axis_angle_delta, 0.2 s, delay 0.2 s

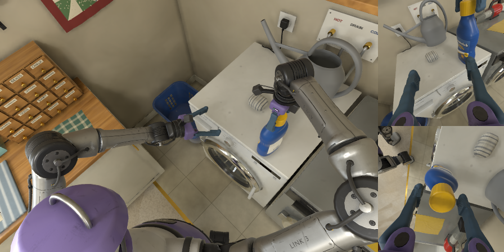R 476 -431 1102, 0 0 -100, 75 -66 0, 75. L 513 -202 1048, 37 -86 -34, -92 -39 0, 100. Camera 108 -258 1746, 48 17 -86, 3 -98 -18

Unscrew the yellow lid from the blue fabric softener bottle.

right position: 0.0 0.0 0.0; gripper: 0.8
left position: 0.0 0.0 0.0
